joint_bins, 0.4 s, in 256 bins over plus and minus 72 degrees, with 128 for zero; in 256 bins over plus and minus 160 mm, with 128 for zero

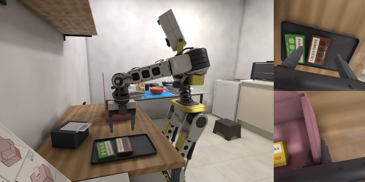R joints 74 41 -94 106 51 -72 74, 486 -146 871, 40 0 -92, -1 -100 0, 9. L joints 100 52 -114 79 99 -75 -66, 508 349 932, 0 0 -100, -100 1 0, 80. Torso joints 435. Base. Camera 574 879 1202, -24 -95 -20, -97 24 0

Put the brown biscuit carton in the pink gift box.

128 128 128 128 128 128 128 0 125 128 128 127 127 131 127 176 128 128 128 128
